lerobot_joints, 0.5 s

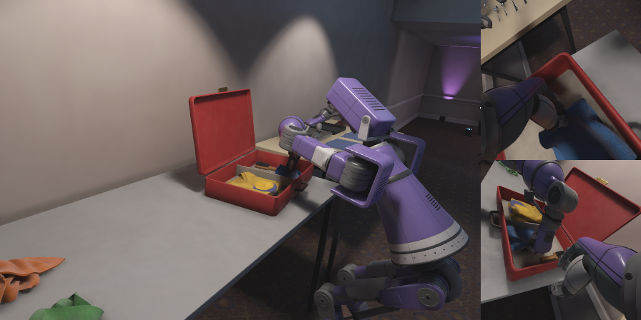R joints 129 66 -69 87 114 -78 -34, 558 -285 183, 4 8 -100, 53 84 9, 37, tips 15 21 124, 21 72 125, 4 73 126, -12 72 122. L joints 135 -6 -95 59 101 -83 -10, 536 -111 58, -13 49 -86, -23 83 51, 3, tips 14 -32 125, 22 -50 126, 5 -50 125, -12 -48 122. Torso joints 252. Base. Camera -317 1262 604, 62 -72 -31, -73 -67 9
{"right_j1.pos": 129.2, "right_j2.pos": 65.6, "right_j3.pos": -69.1, "right_j4.pos": 87.0, "right_j5.pos": 113.9, "right_j6.pos": -78.3, "right_j7.pos": -33.9, "right_grip.pos": 38, "right_thumb_x.pos": 14.9, "right_thumb_y.pos": 21.0, "right_thumb_z.pos": 124.5, "right_index_x.pos": 21.3, "right_index_y.pos": 72.5, "right_index_z.pos": 125.3, "right_middle_x.pos": 4.3, "right_middle_y.pos": 72.7, "right_middle_z.pos": 125.7, "right_ring_x.pos": -12.0, "right_ring_y.pos": 72.5, "right_ring_z.pos": 121.8, "left_j1.pos": 134.9, "left_j2.pos": -6.0, "left_j3.pos": -95.4, "left_j4.pos": 58.8, "left_j5.pos": 101.0, "left_j6.pos": -82.6, "left_j7.pos": -10.4, "left_grip.pos": 3, "left_thumb_x.pos": 13.9, "left_thumb_y.pos": -32.1, "left_thumb_z.pos": 125.2, "left_index_x.pos": 21.6, "left_index_y.pos": -50.2, "left_index_z.pos": 125.6, "left_middle_x.pos": 4.6, "left_middle_y.pos": -49.6, "left_middle_z.pos": 125.3, "left_ring_x.pos": -12.4, "left_ring_y.pos": -47.7, "left_ring_z.pos": 122.2, "t1.pos": 251.8, "forward.pos": 0.0, "left.pos": 0.0, "turn_left.pos": 0.0}

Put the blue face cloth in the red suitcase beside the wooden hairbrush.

{"right_j1.pos": 129.2, "right_j2.pos": 65.6, "right_j3.pos": -69.1, "right_j4.pos": 87.0, "right_j5.pos": 113.9, "right_j6.pos": -78.3, "right_j7.pos": -33.9, "right_grip.pos": 38, "right_thumb_x.pos": 14.7, "right_thumb_y.pos": 20.9, "right_thumb_z.pos": 124.4, "right_index_x.pos": 21.4, "right_index_y.pos": 72.5, "right_index_z.pos": 125.3, "right_middle_x.pos": 4.3, "right_middle_y.pos": 72.6, "right_middle_z.pos": 125.7, "right_ring_x.pos": -11.9, "right_ring_y.pos": 71.8, "right_ring_z.pos": 121.8, "left_j1.pos": 133.0, "left_j2.pos": -4.7, "left_j3.pos": -95.0, "left_j4.pos": 60.8, "left_j5.pos": 99.5, "left_j6.pos": -78.6, "left_j7.pos": -9.6, "left_grip.pos": 0, "left_thumb_x.pos": 21.9, "left_thumb_y.pos": -82.3, "left_thumb_z.pos": 96.0, "left_index_x.pos": 17.7, "left_index_y.pos": -20.6, "left_index_z.pos": 108.8, "left_middle_x.pos": 5.3, "left_middle_y.pos": -35.8, "left_middle_z.pos": 116.6, "left_ring_x.pos": -12.8, "left_ring_y.pos": -46.8, "left_ring_z.pos": 122.0, "t1.pos": 251.8, "forward.pos": 0.0, "left.pos": 0.1, "turn_left.pos": 0.0}
